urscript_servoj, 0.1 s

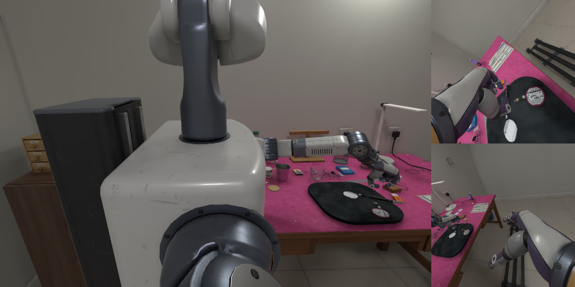R joints 56 40 -34 129 -123 80 -92, 508 -66 305, 10 74 -67, 99 -11 2, 96, tips 15 -12 123, 21 106 124, 4 106 125, -13 107 122, -28 104 102. L joints 57 51 -49 82 47 -60 16, 696 387 105, 13 15 -98, -99 11 -12, 9, tips 18 -30 107, 18 -64 108, 6 -44 75, -10 -40 66, -22 -39 59. Torso joints 605. Base. Camera 70 -315 533, -1 95 -32, 100 0 -3
servoj([0.9745, 0.7066, -0.5867, 2.2445, -2.1550, 1.3890, -1.5980]) # right
rq_move(0) # right
set_thumb([0.015, -0.012, 0.123]) # right
set_index([0.021, 0.106, 0.124]) # right
set_middle([0.004, 0.106, 0.125]) # right
set_ring([-0.013, 0.107, 0.122]) # right
set_little([-0.028, 0.104, 0.102]) # right
servoj([0.9874, 0.8878, -0.8508, 1.4225, 0.8158, -1.0502, 0.2793]) # left
rq_move(231) # left
set_thumb([0.018, -0.030, 0.107]) # left
set_index([0.018, -0.064, 0.108]) # left
set_middle([0.006, -0.044, 0.075]) # left
set_ring([-0.010, -0.040, 0.066]) # left
set_little([-0.022, -0.039, 0.059]) # left
set_torso([0.605])
set_base([0.000, 0.000, 0.0000])

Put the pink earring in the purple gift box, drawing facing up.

servoj([1.0061, 0.8464, -0.8936, 1.3356, 0.8656, -1.0377, 0.0992]) # left
set_index([0.017, -0.064, 0.108]) # left
set_middle([0.006, -0.043, 0.075]) # left
set_little([-0.021, -0.039, 0.060]) # left
